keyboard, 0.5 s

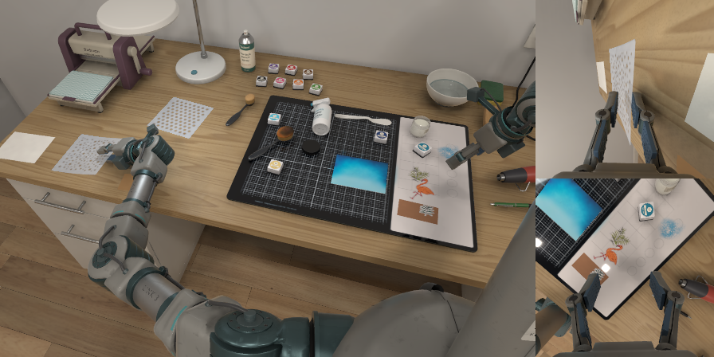R 432 641 592, -17 94 30, 87 0 50, 71. L -468 761 733, -82 42 39, 38 91 -18, 19. Base. Camera 788, -2 77 64, 100 2 0

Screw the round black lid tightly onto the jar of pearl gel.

L> r4 w1 z3
